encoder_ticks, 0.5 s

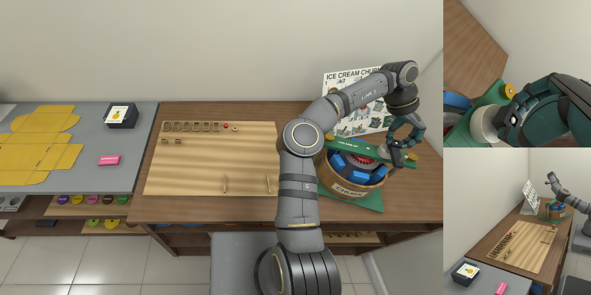R joints -4 69 -94 66 37 82 39, 392 -371 1083, -23 7 -97, -34 -94 1, 21, tips 12 22 104, 20 56 105, 5 56 105. Torso joints 578. Base. Head 0 52. Camera 15 158 1544, 61 0 -79, 0 -100 0
2007,2834,982,2804,2470,2978,2488,21,12,22,104,20,56,105,5,56,105,578,0,0,2048,2047,2641

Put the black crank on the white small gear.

1999,2843,990,2823,2473,2961,2492,7,15,43,98,19,45,102,5,47,102,578,0,0,2048,2046,2640
